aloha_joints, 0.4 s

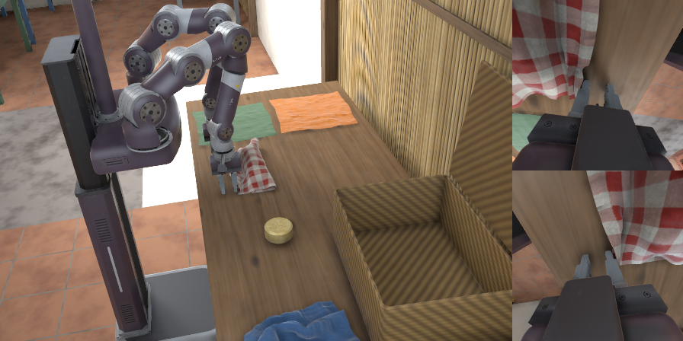R joints -24 63 2 138 0 -23 -65, 273 -96 17, 1 0 -100, 100 -2 1, 30. L joints -18 45 33 122 1 -19 -75, 269 125 18, 0 1 -100, -100 2 0, 29. Torso joints 772. Base. Camera 181 -1540 1011, 11 83 -54, 98 -18 -8
[-0.306, 0.780, 0.568, 2.127, 0.017, -0.329, -1.305, 0.31, -0.414, 1.093, 0.041, 2.400, 0.002, -0.405, -1.142, 0.32, 0.772, 0.000, 0.000, 0.000]

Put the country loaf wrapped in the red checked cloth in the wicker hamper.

[-0.306, 0.722, 0.574, 2.188, -0.002, -0.333, -1.287, 0.39, -0.444, 1.041, 0.048, 2.451, 0.004, -0.403, -1.113, 0.41, 0.772, 0.000, 0.000, 0.000]
